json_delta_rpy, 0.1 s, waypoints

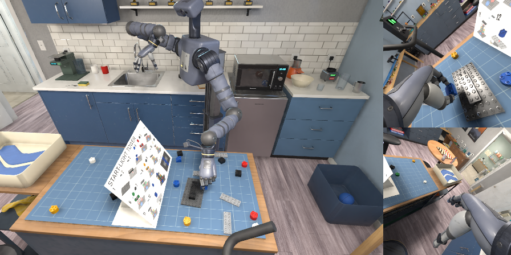R 373 11 447, 0 0 -100, 100 0 0, 96, tips 15 -12 123, 21 106 124, 4 106 125, -13 107 122, -28 104 102. L 309 654 77, -1 1 -100, -49 -87 0, 14, tips 15 -26 124, 16 -66 125, 6 -45 63, -10 -43 56, -22 -42 51. Base. Camera 599 1169 819, -33 -75 -57, -91 41 -1

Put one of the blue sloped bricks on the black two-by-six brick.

{"right": {"position": {"x": -0.4, "y": -0.3, "z": -0.1}}, "left": {"position": {"x": 14.0, "y": -2.9, "z": -6.8}, "rotation": {"roll": -0.2, "pitch": -0.2, "yaw": -5.8}, "grip": 0.00, "thumb": {"thumb_x": 4.7, "thumb_y": -37.3, "thumb_z": -16.4}, "index": {"index_x": 6.3, "index_y": 36.5, "index_z": -18.0}, "middle": {"middle_x": 0.0, "middle_y": 0.8, "middle_z": 0.5}, "ring": {"ring_x": -0.2, "ring_y": -0.2, "ring_z": -0.2}, "little": {"little_x": 0.6, "little_y": 0.4, "little_z": 0.8}}, "base": {"forward": -0.3, "left": 0.0, "turn_left": 0.0}}
